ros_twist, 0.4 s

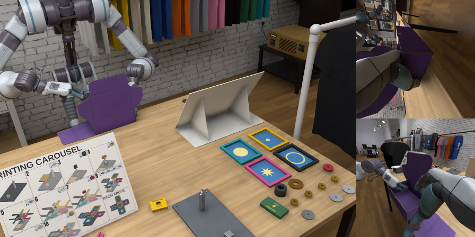R 587 -147 156, -13 56 -82, 79 56 25, 118, tips 21 -36 137, 30 101 155, 6 102 154. L 667 101 29, 75 5 -66, -3 100 4, 14, tips 21 -48 153, 30 -84 154, 6 -81 155. Base. Camera 2092 -444 907, -74 43 -52, 52 85 -4

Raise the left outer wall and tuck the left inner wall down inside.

right_twist: {linear: {x: 0.021, y: 0.114, z: 0.036}, angular: {x: -0.37, y: -0.45, z: 0.40}}
right_gripper: {position: 0.101}
right_thumb: {thumb_x: 0.002, thumb_y: 0.034, thumb_z: 0.021}
right_index: {index_x: -0.001, index_y: -0.005, index_z: 0.000}
right_middle: {middle_x: 0.000, middle_y: 0.000, middle_z: 0.000}
left_twist: {linear: {x: 0.000, y: 0.000, z: 0.000}, angular: {x: 0.00, y: 0.00, z: 0.00}}
left_gripper: {position: 0.000}
left_thumb: {thumb_x: 0.005, thumb_y: -0.044, thumb_z: -0.020}
left_index: {index_x: -0.002, index_y: 0.033, index_z: -0.007}
left_middle: {middle_x: 0.000, middle_y: 0.016, middle_z: -0.007}
cmd_vel: {linear: {x: 0.000, y: 0.000}, angular: {z: 0.000}}
